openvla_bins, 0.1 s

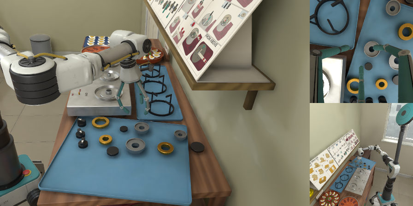R -69 21 1039, 13 79 59, -27 60 -75, 75, tips 0 -44 200, 38 22 200, -37 22 200. Base. Camera 665, 8 -85 -53

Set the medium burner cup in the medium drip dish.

130 131 126 128 128 128 109 128 128 128 128 128 128 128 128 128 128 128 128
